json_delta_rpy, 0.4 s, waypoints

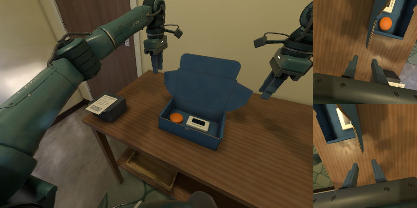R 542 -205 194, 1 7 -100, 98 -18 -1, 34. L 609 176 196, -1 -8 -100, -99 17 0, 34. Base. Head 18 39. Camera 111 26 420, 74 23 -63, 30 -95 0

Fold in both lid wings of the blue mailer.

{"right": {"position": {"x": 3.6, "y": 20.2, "z": -6.4}, "grip": 0.23}, "left": {"position": {"x": -2.8, "y": -23.3, "z": -8.6}, "grip": 0.25}}
